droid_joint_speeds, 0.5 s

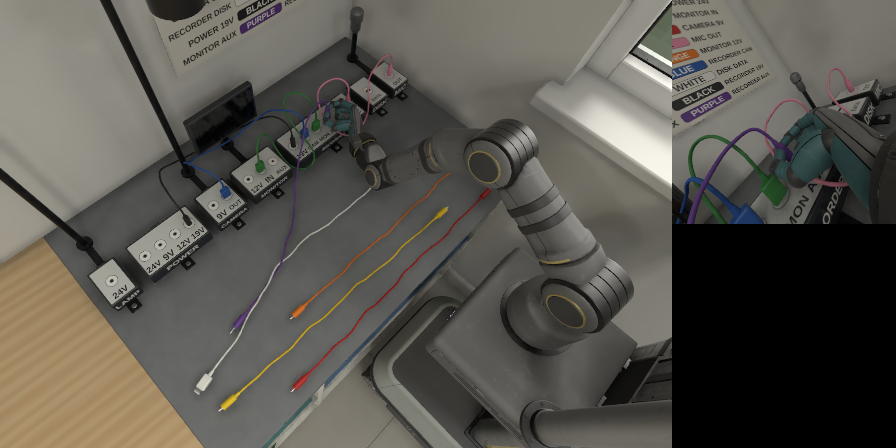R joints 6 58 7 92 15 -60 70, 698 -31 873, 92 37 -10, 37 -92 9, 0, tips 15 29 90, 15 47 92, 5 38 53. Torso joints 492. Base. Camera 213 452 1655, 29 -34 -90, -69 -72 5

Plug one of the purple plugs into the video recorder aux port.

[0.00, 0.05, 0.00, -0.07, 0.00, 0.02, -0.01, 1.00, 0.000, 0.000, 0.000, 0.000, 0.000, 0.000, 0.000, 0.000, 0.000, 0.000, 0.000, 0.000, 0.000]
